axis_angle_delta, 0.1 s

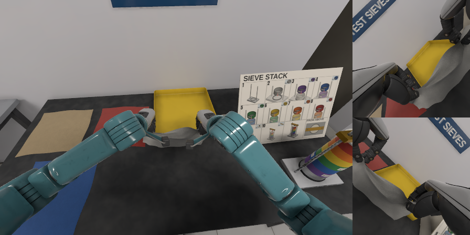R 475 -90 913, 15 1 -99, 98 9 15, 0, tips 17 49 120, 22 63 125, 4 63 124. L 481 91 913, 15 0 -99, -99 3 -15, 0, tips 15 -35 124, 22 -48 125, 5 -50 124. Base. Head 0 48. Camera 150 0 1352, 67 0 -74, 0 -100 0

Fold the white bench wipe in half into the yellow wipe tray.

right position: 2.1 -0.7 1.2; rotation: 0.27 -0.53 0.80 1.9; thumb: 0.2 1.9 -1.0; index: -0.1 -1.6 -0.7; middle: 0.1 -0.7 -0.3
left position: 1.9 -0.9 1.4; rotation: 0.00 -0.71 0.71 2.1; thumb: 0.1 -0.8 -0.2; index: -0.2 0.9 -0.4; middle: 0.0 0.0 0.0
base: 0.0 0.0 0.0
